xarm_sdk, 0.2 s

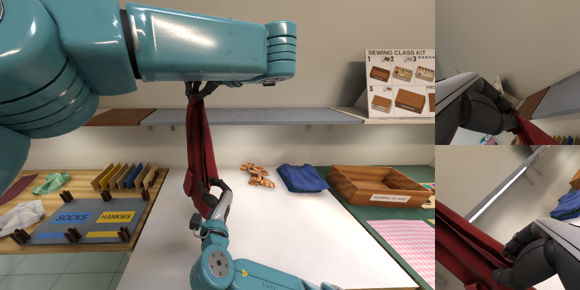R 520 33 1048, 83 56 0, 56 -83 0, 15, tips 15 32 125, 21 62 125, 4 62 126. L 573 62 1302, 42 49 -77, -51 -58 -64, 0, tips 18 -44 125, 22 -53 126, 4 -44 124. Base. Head 0 28. Camera 169 0 1367, 89 0 -46, 0 -100 0
right.set_servo_cartesian([520.0, 33.4, 1048.2, -80.5, -89.9, -65.5])
right.set_gripper_position(130)
right.move_thumb(15.3, 32.1, 124.7)
right.move_index(21.0, 61.8, 125.5)
right.move_middle(4.2, 61.7, 125.6)
left.set_servo_cartesian([572.9, 61.8, 1301.6, -140.0, 0.3, -41.0])
left.set_gripper_position(0)
left.move_thumb(17.8, -43.7, 124.6)
left.move_index(22.1, -53.3, 126.4)
left.move_middle(4.4, -44.1, 123.8)
base.move(0.0, 0.0, 0.0)
head.move(0.0, 27.5)

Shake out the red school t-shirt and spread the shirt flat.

right.set_servo_cartesian([517.2, 32.0, 1048.3, -43.9, -89.9, -102.1])
right.set_gripper_position(128)
right.move_thumb(15.4, 31.4, 124.1)
right.move_index(21.1, 62.4, 125.4)
right.move_middle(4.1, 61.9, 125.7)
left.set_servo_cartesian([572.7, 61.7, 1301.8, -140.0, 0.3, -41.1])
left.move_thumb(18.5, -74.3, 108.8)
left.move_index(18.8, -30.0, 115.2)
left.move_middle(4.9, -36.7, 119.6)
